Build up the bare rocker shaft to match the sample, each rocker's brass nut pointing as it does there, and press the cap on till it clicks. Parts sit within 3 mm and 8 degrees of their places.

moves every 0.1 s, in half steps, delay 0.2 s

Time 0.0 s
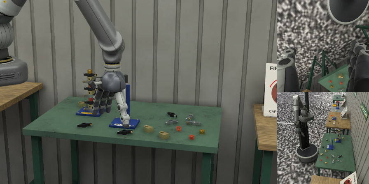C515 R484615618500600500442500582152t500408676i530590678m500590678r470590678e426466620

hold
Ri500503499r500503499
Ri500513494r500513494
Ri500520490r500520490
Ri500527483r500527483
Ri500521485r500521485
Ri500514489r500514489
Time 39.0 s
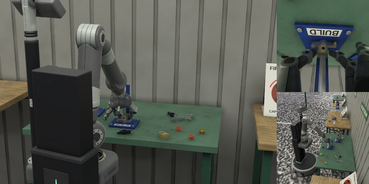C515 R487664763511582556402499520038t500468675i530603673m500530678r470597675e460545649

R490474474497498500500t500484500i500509492r500511492
R474466456492490500500i500505495r500508494
R457466450484478501500i500503497r500504496
R437476457476460500500
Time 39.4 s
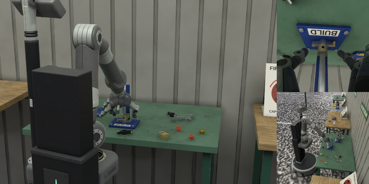C515 R486661760511582556402500519091t500443676i530621660m500557678r470620661e456544646

R422492474467446500500r500501499
R410504493460444498500r500503497
R399512505459452494500r500503497
R392516509462466491500r500505496
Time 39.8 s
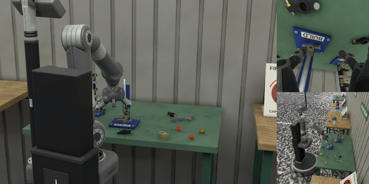C515 R472656751497590543400501491096t500439676i530624657m500559678r470620661e449544639

R392518509466478490500
R401518507472488490500r500505496
R415518504478494493500r500503497
R436516504483496494500e525520566
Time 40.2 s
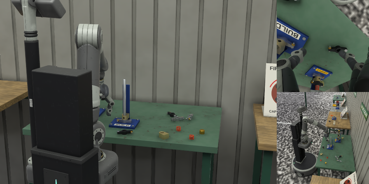C515 R449659751495599515407501464096t500439676i530624657m500559678r470622659e459545654

R460512504487496495500e519516550
R483506502
hold
hold
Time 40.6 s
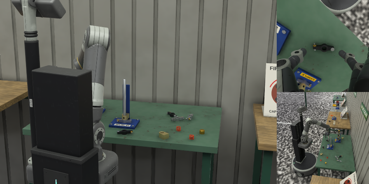C515 R435663752500600501408500460096t500439676i530624657m500559678r470625657e465549668

hold
R500516500t500505500m500495500
R500530500
R501536501m500495500
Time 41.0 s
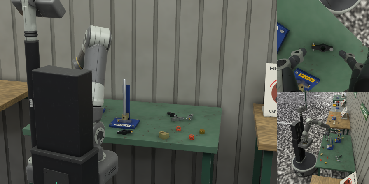C515 R434663752500600500408500460096t500439676i530624657m500559678r470625656e465550669

R501532501m500495500
R500524500t500502500m500495500
R500514500500498500500t500502500m500495500
R500506500t500505500m500495500
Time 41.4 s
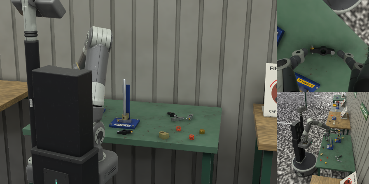C515 R435670752500600500408500460087t500443676i530624657m500553678r470625656e466551673

Rt500505500m500495500
Rt500505500m500495500
Rt500501500m500499500
Rt500503500i500499501m500496500r500498502
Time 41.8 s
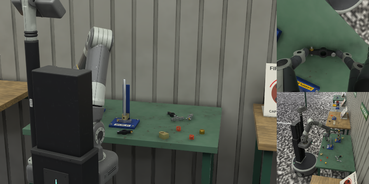C515 R435672752500600500409500459078t500447676i530624657m500548678r470625656e467552674

Rt500506500i500495505m500491499r500493506
Rt500508499i500493506m500487498r500493506
Ri500493506r500492506
R500496500500502500500t500509499i500492506m500487498r500492506
R503478500500506500500i500492506r500492506
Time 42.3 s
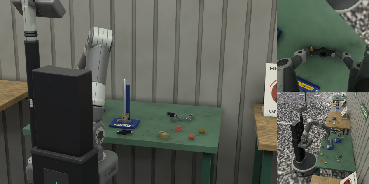C515 R435672752500600500409500459074t500448676i530618662m500546678r470618663e467552674

R510454499500510500500t500509500i500492506r500492505
R521430500500518500500i500492505r500492505
R534412502500524500500i500493505m500487499r500492505
R545402502500528500500i500495503r500492505
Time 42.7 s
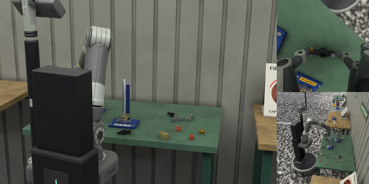C515 R436665752500600500406500465073t500449676i530610669m500546678r470609669e466550671

R552402501497530500500i500496502r500492505
R558406501497530500500i500500499r500494503
R564408502499528499500i500498501
R569408502499528499500i500496502
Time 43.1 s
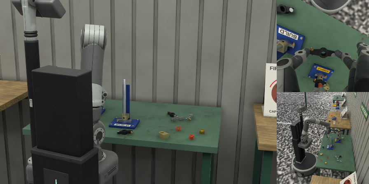C515 R448641753499600500401499489073t500449676i530603673m500546678r470599675e461546658

R571412503499526499500i500494503r500498500
R575416502497524500500
R578420502497522500500
R583424505499518499500i500497501r500499501
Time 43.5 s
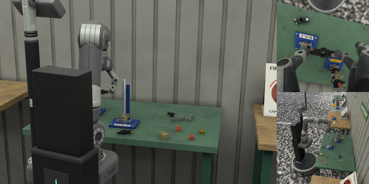C515 R461624753500600501400500506073t500449676i530599675m500546678r470596676e460546654

R583432511499512499500
R574450525500508500500
R563470540500506500500
R545490540
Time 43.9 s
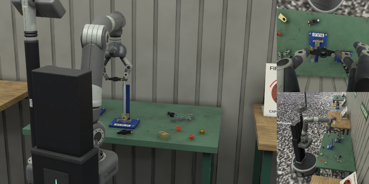C515 R478608754500600501402499518073t500449676i530596676m500546678r470595676e463546656

R528502534499502499500
R512502519
hold
hold
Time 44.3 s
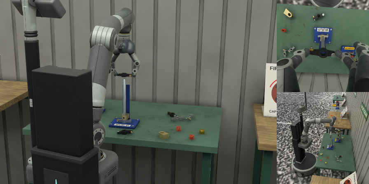C515 R487606762499600500402499520073t500449676i530595676m500546678r470594677e471549665

hold
R501508499501496501500
R501514499501494501500
R500514497501496501500
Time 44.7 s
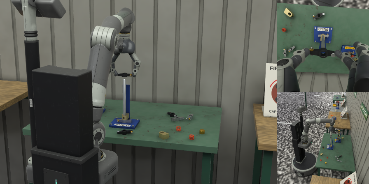C515 R487606762500600500402500520073t500449676i530595676m500546678r470594677e472549666

R500510500
R500508500
R500510500
R500512500
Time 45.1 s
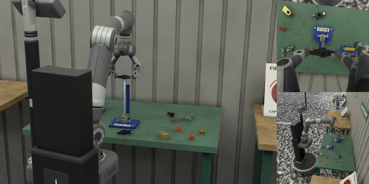C515 R487609762499600501401499517073t500449676i530595676m500546678r470594677e471549665

R500514500
R500522500
R500528500503500500500
R499536496516498499500
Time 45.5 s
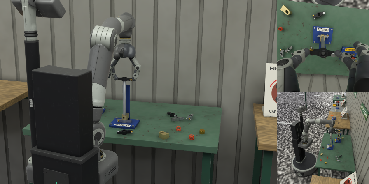C515 R487612762499600501401499517073t500449676i530595676m500546678r470594677e471549665

R499540493531498496500
R498542491540498493500
R499546493540498493500
R499546493538498495500
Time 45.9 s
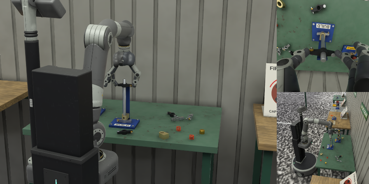C515 R487621762501599516401498516073t500449676i530595676m500546678r470594677e466547657

R499546493538498495500
R499546493541498495500
R500548494538498495500
R500560494524500497500
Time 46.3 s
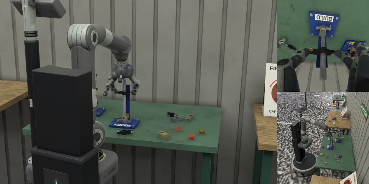C515 R487631761505590543401498514073t500449676i530595676m500546678r470594677e453544643

R500572497509500498500
R500572500
R500564500
R500558500
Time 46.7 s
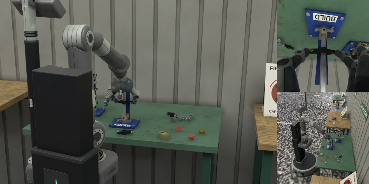C515 R487645761507583556401499514073t500449676i530596676m500546678r470594677e450544639

R500550500
R500532500
R500516500
R500506500
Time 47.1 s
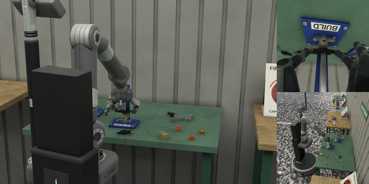C515 R487657761507583556401499513073t500449676i530596676m500546678r470594677e456544644

R500502500
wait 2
R500500500t500504499m500493499
R500502500t500501500m500499500
Rt500498500m500501500
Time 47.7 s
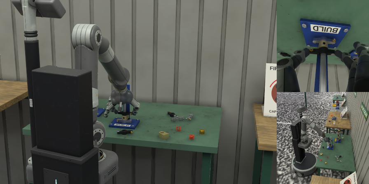C515 R487658761507583556401499513073t500449676i530596676m500546678r470594677e457544646

Rm500502500
hold
hold
Rt500499501
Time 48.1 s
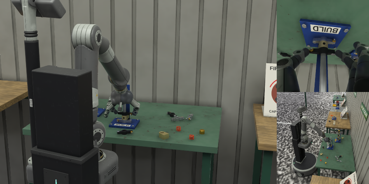C515 R487659761507583556401499513078t500447676i530596676m500548678r470594677e457544646

hold
R500496497t500487500i500529481m500496500r500530480
R498482483t500494499m500488500
R500468467499500499500m500488500
R521462454493498498500t500500499m500502499
R548470448484498501500t500502500r500503498
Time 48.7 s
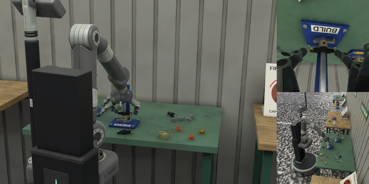C515 R487655757507583556401499513076t500440676i530622659m500539679r470622659e452544641

R579484450479498503500t500507500m500508500
R601496457476498503500t500511500
R613508467473500503500t500511499
R617514477473500503500t500511500
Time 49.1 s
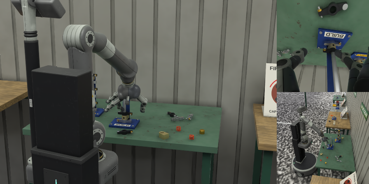C515 R499651747505589546401500512080t500443676i530624657m500546678r470625656e451544638

R620520486470502503500t500512500
R619522492470504503500t500512500
R619526497470506503500t500512500e603528566
R616528503472506501500t500501499m500495499
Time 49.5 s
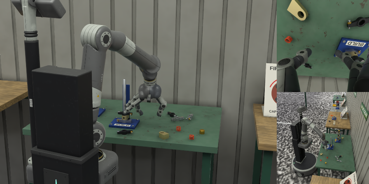C515 R524654742502596527401499512067t500456676i530624657m500547678r470625657e466545650

R609528504473506500500t500503499i500496503m500489499r500497502
R592526506476504500500t500504500i500501500m500493500r500499500
R569522508483502502500m500489500r500501499
R546520506490502501500m500496500
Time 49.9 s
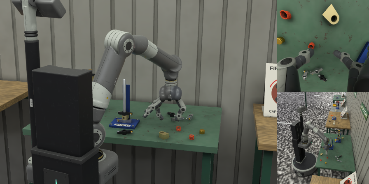C515 R548659741500600507401499516054t500463675i530622659m500540678r470623659e487553664

R521510502496502498500t500502500m500495500
R506502500m500499500
Rt500503499i500498502m500495499r500498502
Rt500501500i500499500m500497500r500499500
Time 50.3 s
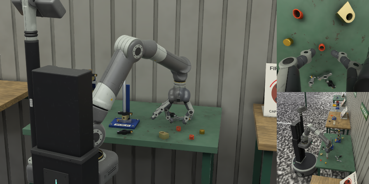C515 R557662742499600500401499517044t500467676i530625657m500534678r470625657e497560671

R500504500t500502500i500499501r500499501
R501516501t500502501i500501499m500499501r500501499
R503530503t500504500m500496500
R501534501t500505500m500496500
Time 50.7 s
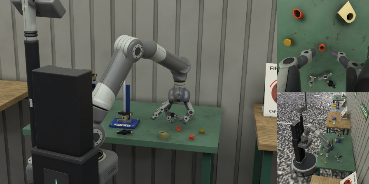C515 R557663742500600500401500517039t500468676i530624657m500531678r470624657e497560671

R500532500t500505500m500495500
R500524500t500505500m500496500
R500514500t500505500m500496500
R500506500t500505500m500495500
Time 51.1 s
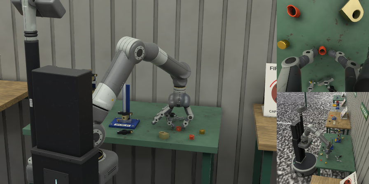C515 R557670743500600500401500517029t500473676i530624657m500526678r470624657e499561673

Rt500505500
Rt500505500m500496500
Rt500501499m500498499
Rt500503499i500497503m500493498r500497503
Rt500506497i500493506m500489496r500493506
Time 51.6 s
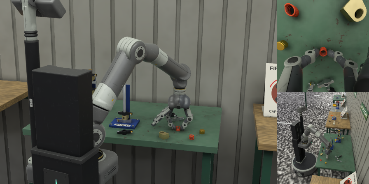C515 R557671743500600500401500517020t500479676i530624657m500522678r470624657e499562673

Rt500507497i500493506m500488496r500493506
Rt500508497i500492506r500492506
R500496500t500507498i500492506r500492506
R497478500i500492506r500492506
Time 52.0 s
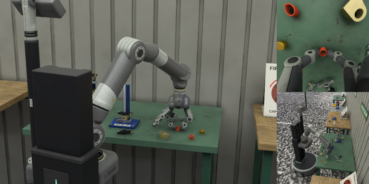C515 R557671743500600500401500517018t500479675i530618662m500521678r470618663e499562673

R491454502500502500500i500492505r500492505
R476426509i500492505r500492505
R460408515500502500500i500492505r500493504
R450400519499504499500i500492505r500493504
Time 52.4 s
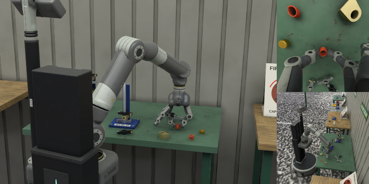C515 R556664743500600500402500518018t500479675i530608670m500521678r470608670e496559671

R445400520
R439404523499502501500i500497501r500495502
R438404524
R434406522499502501500i500499500r500496501
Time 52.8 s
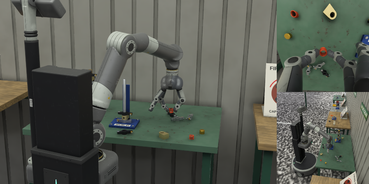C515 R546645747501600500402501520018t500479675i530600674m500521678r470601674e488555669

R431408522499502501500i500497501r500496502
R428412522
R425416522i500496501
R417422522
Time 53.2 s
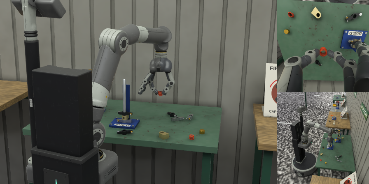C515 R532624752501600500402501521018t500479675i530598675m500521678r470596675e481552667

R410428523
R401446522499502501500
R397464523
R400488521
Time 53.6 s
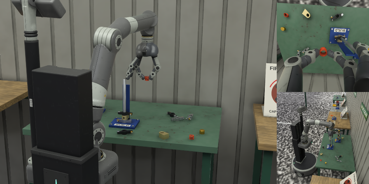C515 R514607757501600500402501521018t500479675i530594676m500521678r470594677e475550666

R413508520
R434518517
R457518512501498501500
R481512506
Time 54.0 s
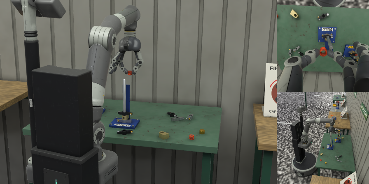C515 R490603762500600500402501522018t500479675i530594676m500521678r470594677e469549667

hold
R500500500
hold
R500500500
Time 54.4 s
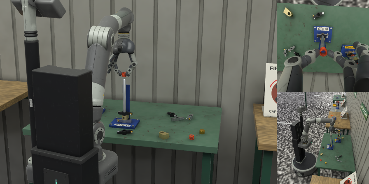C515 R487606763500600500402500521018t500479675i530594676m500521678r470594677e468549667

R503508500
R504514499
R504512499
R503508500
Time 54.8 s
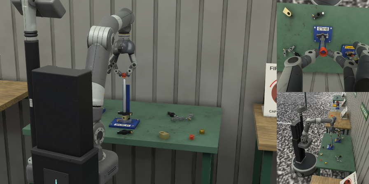C515 R487607763500600500402500521018t500479675i530594676m500521678r470594677e468549667

R500510500
R500510500
R500512500
R500514500
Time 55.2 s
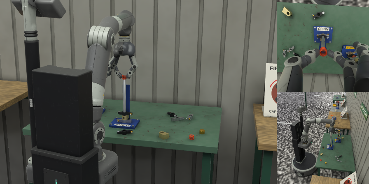C515 R487609763500600500402500521018t500479675i530594676m500521678r470594677e468549666

R500520500
R500528500503500500500
R500538497516500496500
R499542493530500494500
